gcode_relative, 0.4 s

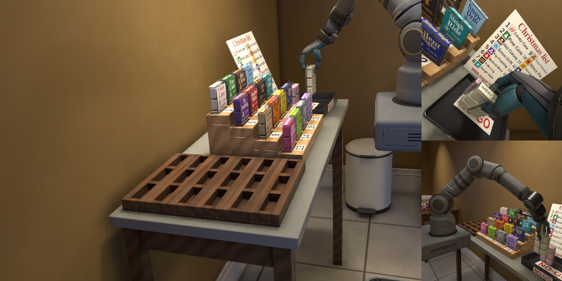R 401 -390 948, 0 0 -100, 99 -13 0, 19, tips 12 24 104, 18 56 105, 3 56 105. Base. Camera 177 1244 1259, 35 -88 -32, -94 -34 -10

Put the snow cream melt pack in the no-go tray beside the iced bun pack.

G91 G1 X0.6 Y0.0 Z-16.7 A0.0 B0.0 C0.0 S4.0
M100 (thumb) 0.5 0.3 -0.9
